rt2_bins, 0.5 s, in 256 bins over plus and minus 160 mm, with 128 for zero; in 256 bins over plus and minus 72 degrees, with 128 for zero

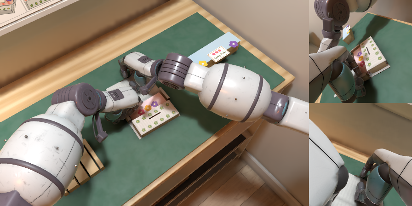R 825 -81 817, 28 20 -94, 96 -6 28, 7, tips 24 40 133, 26 80 137, 9 55 93. L 716 7 823, 15 -5 -99, -2 100 -5, 0, tips 24 -43 132, 27 -68 135, 9 -55 79. Base. Camera 301 190 1579, 44 -31 -84, -61 -79 -2

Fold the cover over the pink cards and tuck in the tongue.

0 134 127 131 128 134 127 221 128 122 127 128 129 126 128 128 128 128 128 128 128 128 128 255 128 128 128 128 128 128 128 128 128 128 128 128
